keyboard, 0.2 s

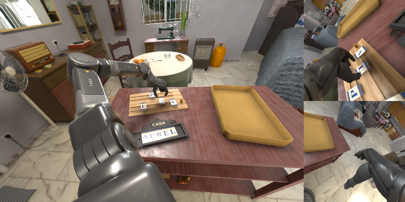R 424 153 25, 0 100 -1, 88 0 47, 96, tips 15 -12 123, 21 106 124, 4 106 125, -13 107 122, -28 104 102. L 27 463 610, 3 99 11, -100 3 -1, 28, tips 15 -17 124, 15 -77 125, 7 -44 74, -10 -40 66, -21 -39 60. Base. Head 62 38. Camera 1340, -5 64 77, 100 8 0

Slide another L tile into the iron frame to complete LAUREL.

L> d1 f1 w4 q1
